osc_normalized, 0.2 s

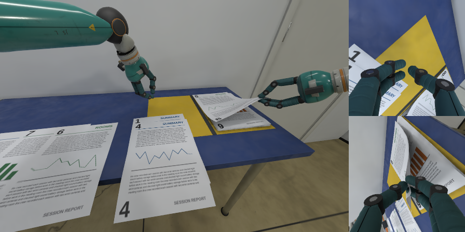R 577 -324 855, 60 56 -57, -41 -40 -82, 0, tips 0 -7 147, 12 5 148, -12 6 148. L 641 97 844, 36 -23 -90, 77 -48 43, 3, tips 0 11 145, 12 -10 147, -12 -10 147. Base. Head 0 35. Camera 195 0 1039, 82 0 -57, 0 -100 0

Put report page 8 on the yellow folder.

[-0.062, -0.088, -0.214, -0.085, 0.078, 0.001, 1.00, 0.000, 0.000, 0.000, 0.000, 0.000, 0.000, 0.000, 0.000, 0.000, 0.000, 0.000, 0.000, 0.000, 0.000, 0.000, 0.94, 0.000, 0.000, 0.000, 0.000, 0.000, 0.000, 0.000, 0.000, 0.000, 0.000, 0.000, 0.000, 0.000, 0.000]
